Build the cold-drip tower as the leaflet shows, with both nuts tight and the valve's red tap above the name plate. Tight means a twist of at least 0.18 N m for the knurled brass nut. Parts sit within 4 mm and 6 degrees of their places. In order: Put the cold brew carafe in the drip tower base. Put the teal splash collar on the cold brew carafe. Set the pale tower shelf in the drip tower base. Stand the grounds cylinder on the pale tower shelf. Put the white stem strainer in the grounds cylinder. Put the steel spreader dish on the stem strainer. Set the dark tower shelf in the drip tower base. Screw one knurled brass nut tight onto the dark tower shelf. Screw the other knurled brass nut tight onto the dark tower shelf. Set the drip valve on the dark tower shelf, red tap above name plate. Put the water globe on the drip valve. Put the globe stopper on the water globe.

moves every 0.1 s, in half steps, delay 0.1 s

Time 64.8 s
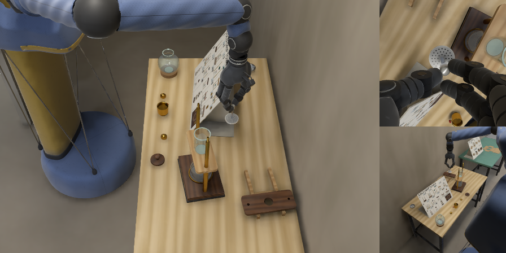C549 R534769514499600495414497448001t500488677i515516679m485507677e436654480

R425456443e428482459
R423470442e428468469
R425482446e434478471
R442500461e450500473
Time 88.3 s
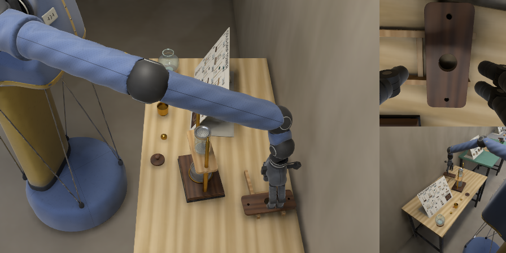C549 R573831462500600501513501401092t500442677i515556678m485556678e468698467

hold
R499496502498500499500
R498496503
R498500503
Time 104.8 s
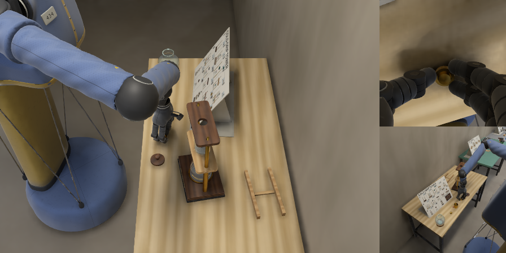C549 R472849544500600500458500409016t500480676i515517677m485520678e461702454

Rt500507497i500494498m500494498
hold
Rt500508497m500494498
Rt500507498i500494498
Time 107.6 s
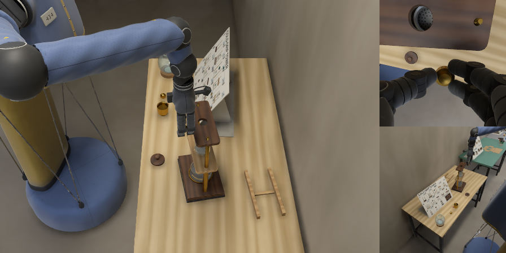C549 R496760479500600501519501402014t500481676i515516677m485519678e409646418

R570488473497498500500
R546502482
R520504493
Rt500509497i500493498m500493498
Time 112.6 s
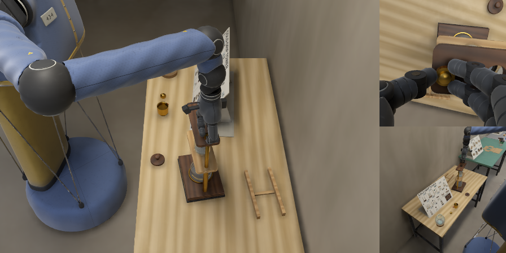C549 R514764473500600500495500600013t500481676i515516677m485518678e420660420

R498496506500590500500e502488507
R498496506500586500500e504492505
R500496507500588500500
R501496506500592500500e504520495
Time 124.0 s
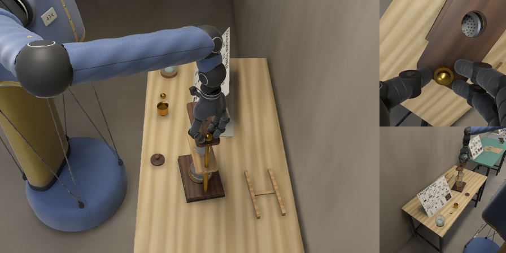C549 R513764474500600500572500569028t500474676i515525678m485524678e420649424

R500496500500410500500
R500498500500412500500
R500496503501412498500
R499496502500408497500
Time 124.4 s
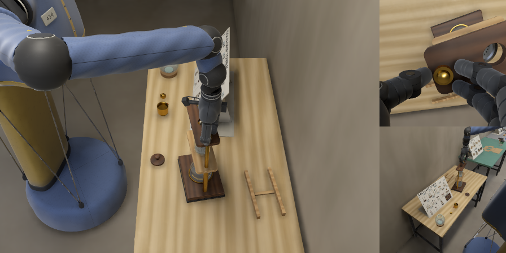C549 R514764473500600500511500599028t500474676i515525678m485524678e420646426

R499496502498406499500
R500496503500406500500e506482515
R502498504500406500500
R501496506501406498500e504480515
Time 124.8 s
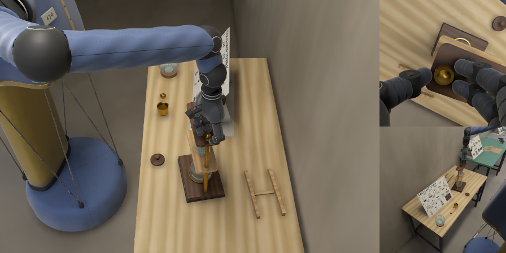C549 R514764473500600500443500582028t500474676i515525678m485524678e420642428

R499496504501406498500
R498496503501406498500
R498496503498404499500e504476518
R499498504498402499500
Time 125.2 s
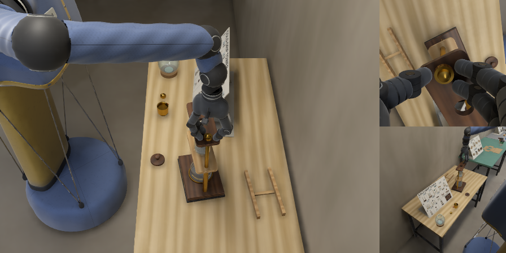C549 R514764473500600500403500523028t500474676i515525678m485524678e420637431

R501496506501402498500e506478519
R499496504501402498500
R496496505501402498500
R498496503500402500500e506476522
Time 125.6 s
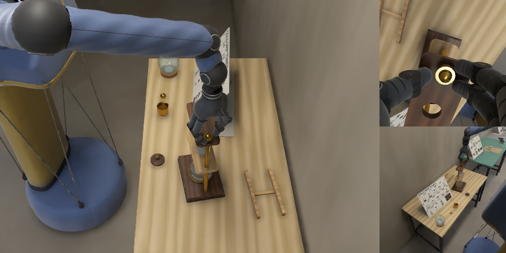C549 R515764474500600500419500442028t500474676i515525678m485524678e420630436

R498496503500402500500
R496496505501402498500e505476526
R496498505501404498500
R496498505501406498500t500501500i500498500m500498500e506494509
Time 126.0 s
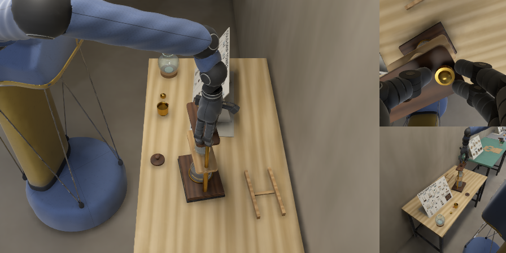C549 R514764474500600500471500404028t500474676i515525678m485524678e421624441

R496498502501406498500t500504500i500494500m500495500e505506496
R497500500500406500500e504510495
R496500502500424500500t500504500i500494500m500495500
R498498503500462500500t500504500i500494500m500499500e504506498
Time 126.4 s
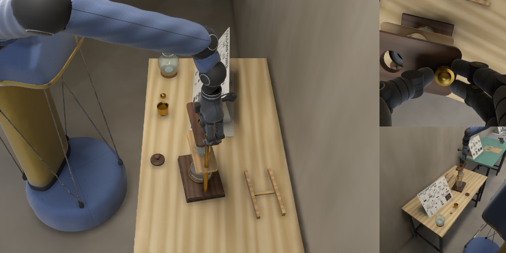C549 R514764474500600500540500408020t500477676i515520678m485520678e421623442

R499494504500508500500t500499500i500494500e502532474
R499496504500558500500t500503499i500496499m500496499e500566447
R499498502500590500500t500507497i500493496m500492497
R499498502499600502500t500512495i500491495m500488496
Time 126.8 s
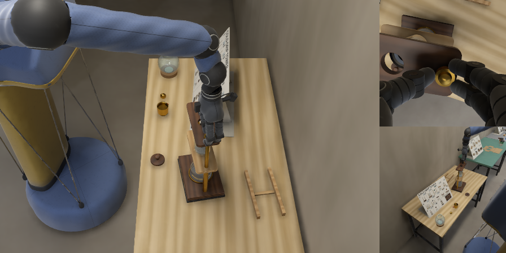C549 R514764474500600500522500403017t500479676i515517679m485520679e420629437

R499496504497600500500t500511496
R499496504497598500500t500511496
R500496503500598500500i500492497
R499496502500600500500e504528485
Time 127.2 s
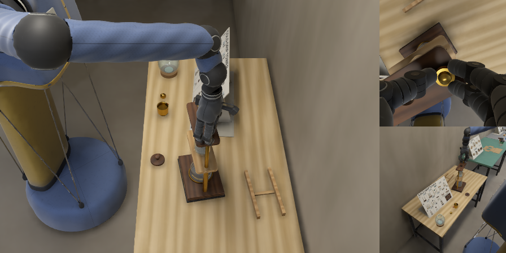C549 R514764474500600500449500414013t500481675i515516677m485518678e420637432

R499496502499600502500
R499496502499596502500
R498496503500594500500e502528487
R498496503500594500500
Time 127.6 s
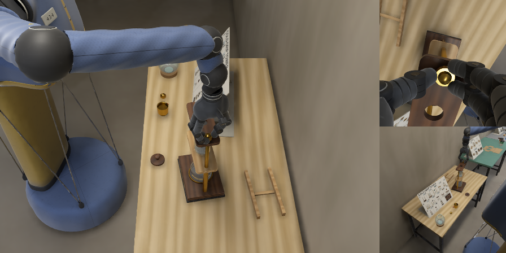C549 R515764473500600500404500472013t500481675i515516677m485518678e421643428

R498496503499596502500
R498496503499594502500e504522491
R498496503499594502500
R496496505500594500500
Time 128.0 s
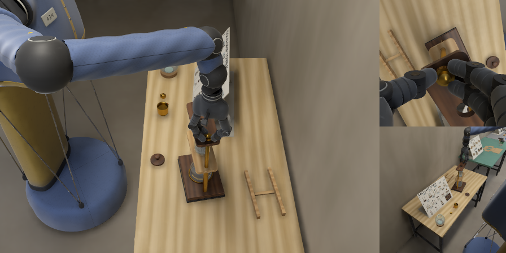C549 R514764473500600500410500543013t500481675i515516677m485518678e420647426

R496496505500594500500e501526488
R498496503499594502500
R498496506499594502500
R498496506500594500500e502520494
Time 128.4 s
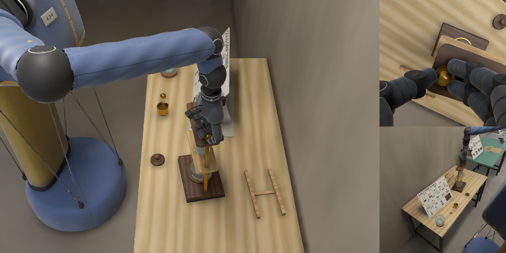C549 R514765473500600500469500595013t500481675i515515677m485518678e420653423

R496496505500594500500
R496496505500594500500
R498496506500594500500e505522494
R498496506500594500500
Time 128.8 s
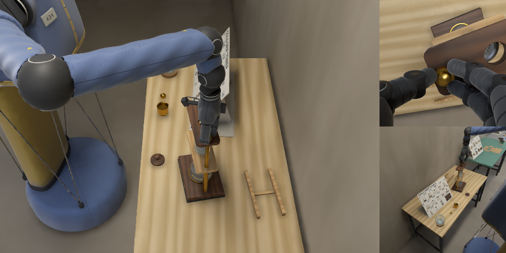C549 R513765473500600500532500595013t500481676i515515677m485517678e420656421

R498496506500594500500e505518496
R498496506500594500500
R499496504500594500500
R499496504502592501500t500511496i500493498e504514498
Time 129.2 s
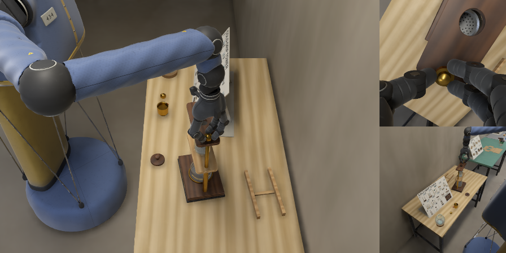C549 R513765474500600500587500550013t500481676i515515677m485517678e420659420

R499496504500590500500e502486507
R499496504500588500500e502486507
R499496504500590500500
R499496504500592500500e502516497
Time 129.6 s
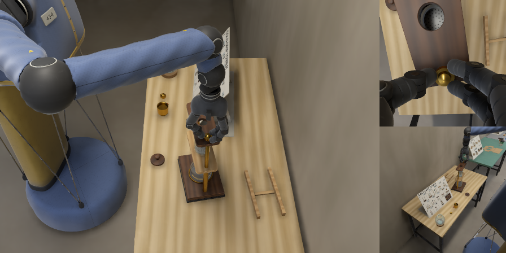C549 R513765474500600500599500483013t500481676i515515678m485518678e421658421

R499496504500576500500
R499496504500538500500
hold
hold
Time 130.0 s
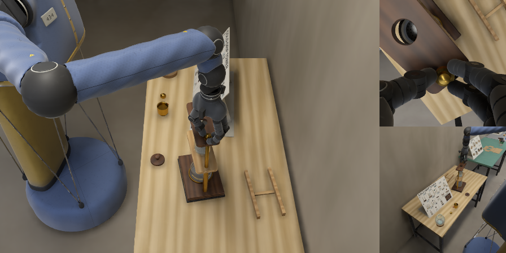C549 R513765474500600500582500443013t500481676i515515678m485518678e421661420

hold
hold
R498494503
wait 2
Rt500509497i500494498m500493498
R498494503t500503499i500498499m500497499e502492504
Rt500499500i500501500m500501500e501486506
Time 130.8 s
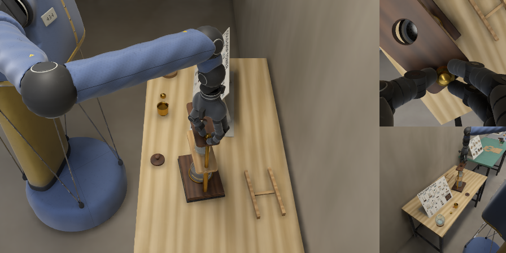C549 R513764474500600500583500444014t500481676i515516678m485518678e421660420

Rt500498500i500502500m500502500
R498494503t500497500i500503500m500503500
Rt500496500i500504500m500504500
Rt500497500
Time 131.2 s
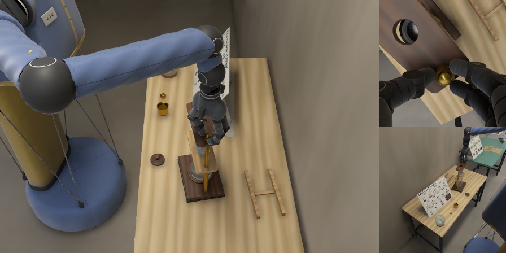C549 R513764474500600500582500443019t500478676i515518678m485521678e420658421

Rt500499500
Rt500499500i500504500
hold
R498496503500496500500t500498501m500501500
R498496503500466500500e501482508
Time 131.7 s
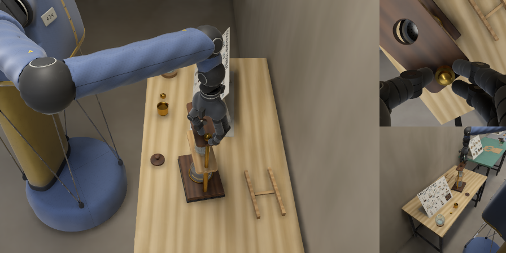C549 R513764474500600500582500443025t500476676i515523678m485524678e420658421

R499494502500430500500
R497494500498412499500e500482507
R497496500500408500500
R497496500500406500500e499486504
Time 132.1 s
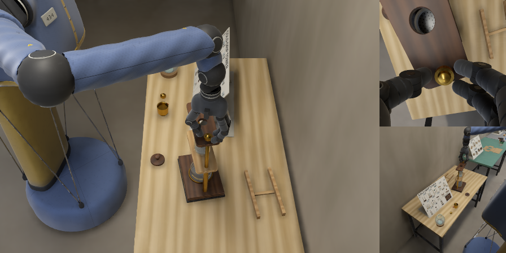C549 R513764474500600500599500485028t500474677i515524678m485524678e420654422

R497496500501406498500
R499496502501406498500e500484507
R497498500500406500500
R499496502500406500500e503484510
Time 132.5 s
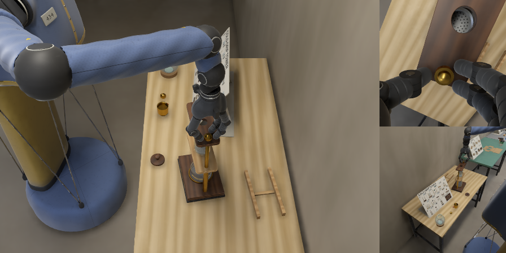C549 R513764474500600500579500561028t500474677i515524678m485524678e420649424

R500496503500408500500
R500496500500412497500
R500496500501414498500
R499496502500410500500
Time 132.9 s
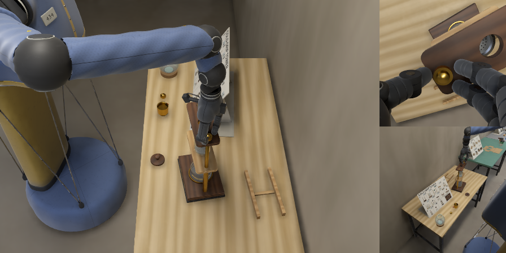C549 R513764473500600500521500598028t500474677i515524678m485525678e419646426

R500496503498408499500
R502496504501406498500
R500498503500406500500e503482512
R498498503500406500500
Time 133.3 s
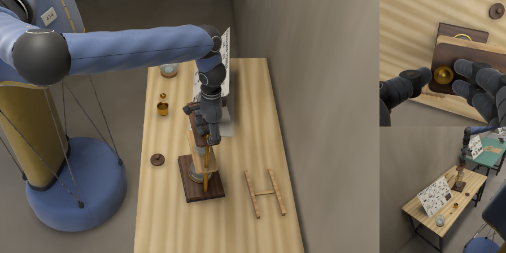C549 R514763473500600500460500592028t500474677i515524678m485525678e420643427

R501496506501406498500e504480515
R500496503501406498500
R499496504500404497500
R499496504500402497500e504476518
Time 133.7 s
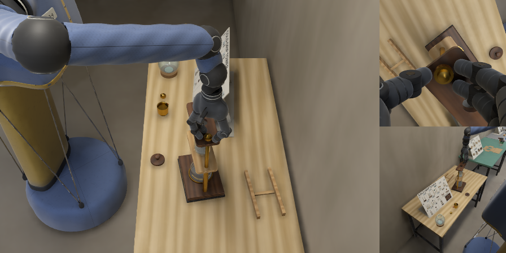C549 R514764473500600500409499542028t500474677i515524678m485525678e420638431

R499498504500402500500
R499496504500402500500
R496496505501402498500e504478518
R496496505501402498500
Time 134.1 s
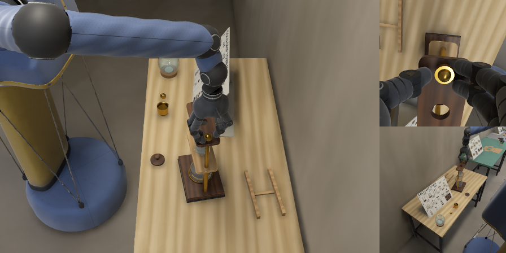C549 R514764474500600500408500460028t500474677i515524678m485525678e421630436

R498496503501402498500
R496498505500402500500e506478525
R496496505500402500500
R496496505501404498500
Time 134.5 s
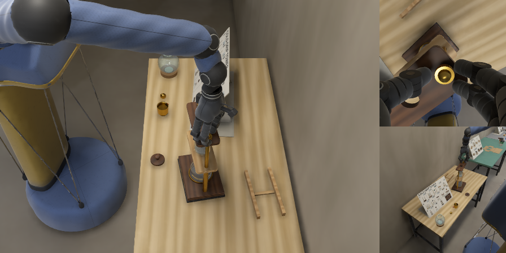C549 R514764474500600500452500412028t500474677i515524678m485525678e421626440

R498500503501406498500t500506500i500494500m500494500e504496505
R497500500501406498500e502506497
R497498500501410498500t500506500i500494500m500494500e504508495
R496496502500440500500t500506500i500494500m500494500
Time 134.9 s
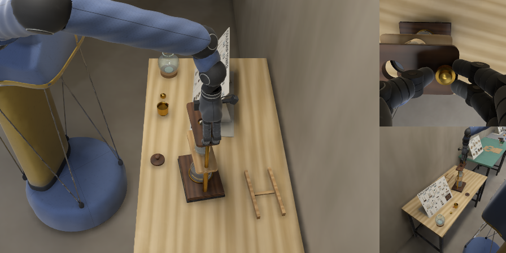C549 R514764474500600500524500403020t500478677i515521679m485521679e421623442

Rt500501500i500494500m500499500e504510495
R501498506498530499500t500505498i500496498m500496498e500552460
R500498503500574500500t500509496i500493496m500492496e499570444
R499498502500594500500t500513494i500490495m500487494
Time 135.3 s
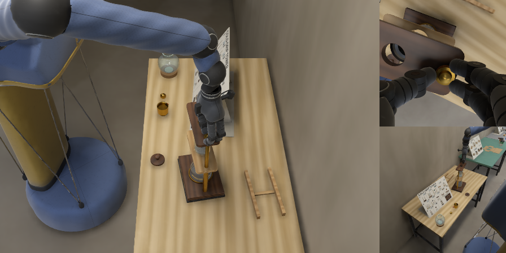C549 R514764474500600500532500405015t500481677i515517679m485520679e420630436

R500498503499600502500m500488496
R499496504499600502500
R499496502499598502500
R499496502500598500500e504530485
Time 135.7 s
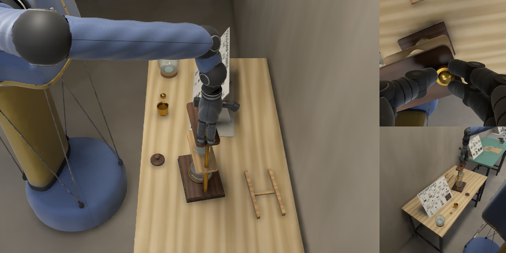C549 R514764474500600500468500405013t500482676i515516678m485518678e420636432

R499496502500600500500
R497496500499598502500
R496498502499596502500e506524489
R496496502499596502500
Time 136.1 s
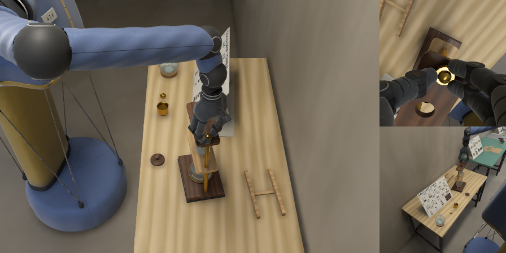C549 R515764474500600501412500453013t500482676i515516677m485517678e420642428

R498496503499594502500
R496498502499594502500
R496496502499594502500e503524490
R495496504499594502500
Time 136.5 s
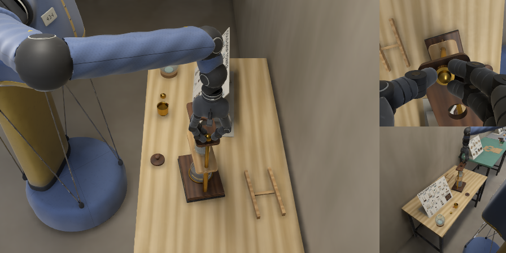C549 R514764473500600500403500524013t500481676i515516677m485517678e420647425

R495496504499594502500
R495496504500594500500e502522491
R496498505500594500500
R496496505499594502500
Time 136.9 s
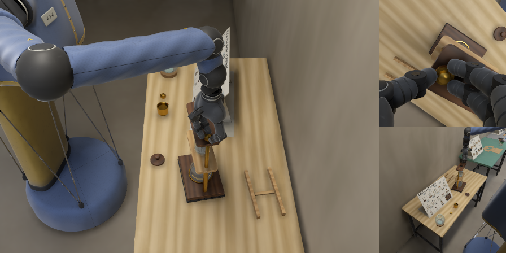C549 R514764473500600500444500583013t500481676i515515677m485517678e420651423

R496496505499594502500i500494498m500491497e505522494
R496498505500594500500
R496498505500594500500e502520494
R496496505500594500500
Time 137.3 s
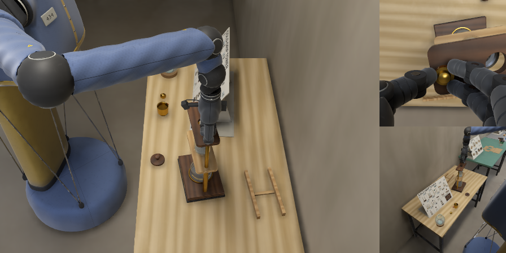C549 R513764473500600500521500598013t500481676i515515677m485517678e420656421

R496496505499594502500
R498498506499594502500e505518496
R498498506500594500500
R498496506500594500500
